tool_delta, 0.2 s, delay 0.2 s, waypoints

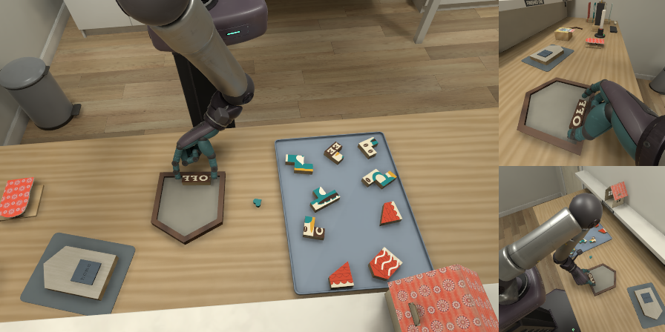R -164 710 453, -1 83 -55, -100 0 2, 52, tips 15 1 125, 15 92 126, 6 45 63, -10 43 56, -22 42 51. Base. Camera 750, -3 83 55, 100 4 0

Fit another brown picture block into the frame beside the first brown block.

R554415492496509504501t500500500i500501500m500499511r501496507l501498507 B500500500
